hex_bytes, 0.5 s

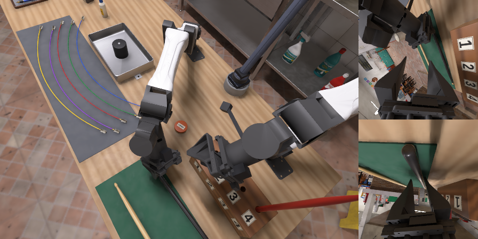R -18 644 137, 27 72 -64, 75 25 61, 30. L 83 474 145, -71 67 -22, 70 68 -21, 55. Camera 1471, 7 88 46, 100 -8 0

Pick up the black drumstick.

8368208377EF80B80AB7C8007FC7FE800800800444
